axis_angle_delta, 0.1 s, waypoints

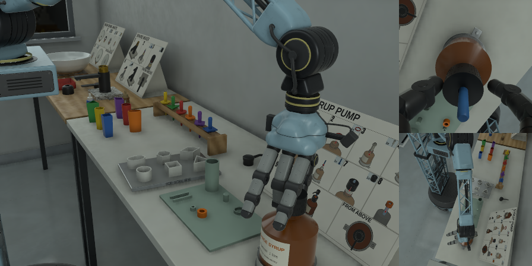R 515 -683 176, -1 0 -100, -88 -47 1, 64, tips 0 -45 175, 30 123 159, 0 43 178, -30 125 157. Camera 40 -1246 576, 41 84 -36, 90 -44 0

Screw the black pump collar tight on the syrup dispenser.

position: 0.1 0.1 0.0; rotation: 0.01 0.00 1.00 35.3; gripper: 6.5; thumb: 0.0 -0.1 0.0; index: 0.0 0.1 -0.1; middle: 0.0 0.1 0.0; ring: 0.0 0.0 0.0
